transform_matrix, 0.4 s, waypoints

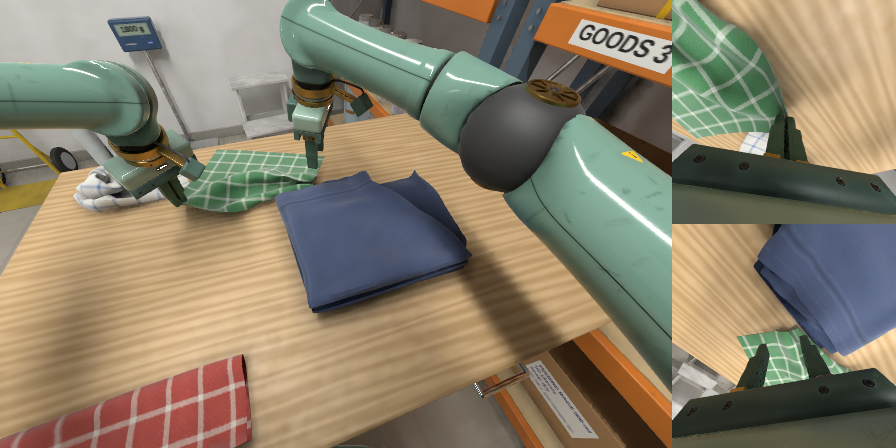R 669 42 890, 13 5 -99, -98 19 -12, 44. L 574 306 856, 18 17 -97, -80 59 -4, 3. Base. Head 0 50. Camera 227 0 1192, 64 0 -77, 0 -100 0
right matrix: -0.178 -0.976 0.128 0.669 -0.981 0.186 0.050 0.042 -0.073 -0.117 -0.991 0.890; gripper: 0.044
left matrix: -0.568 -0.804 0.177 0.574 -0.786 0.593 0.173 0.306 -0.244 -0.040 -0.969 0.856; gripper: 0.003
base: 0.000 0.000 0.000
head: 0.001 0.872

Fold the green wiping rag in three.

right matrix: -0.179 -0.975 0.129 0.669 -0.981 0.186 0.050 0.043 -0.072 -0.117 -0.990 0.891
left matrix: -0.670 -0.725 0.158 0.518 -0.712 0.688 0.137 0.301 -0.208 -0.021 -0.978 0.834; gripper: 0.006
